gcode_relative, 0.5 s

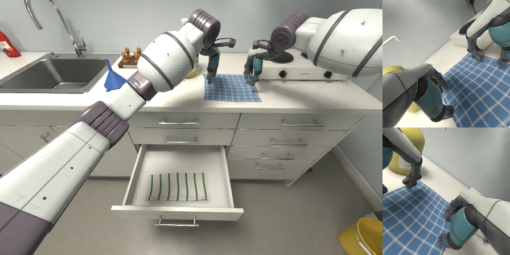R 905 -285 963, 0 1 -100, 100 6 0, 49, tips 21 23 153, 29 92 155, 6 93 154. L 914 -96 968, -1 -1 -100, -96 27 0, 47, tips 22 -25 153, 30 -92 155, 6 -92 154. Base. Head 0 46. Camera 237 -1 1317, 69 0 -72, 0 -100 0

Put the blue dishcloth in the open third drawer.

T1 G91 G1 X6.2 Y-2.0 Z-8.8 A0.0 B0.0 C0.0 S50.0
T2 G91 G1 X9.4 Y-3.3 Z-12.3 A0.4 B0.0 C0.0 S49.8
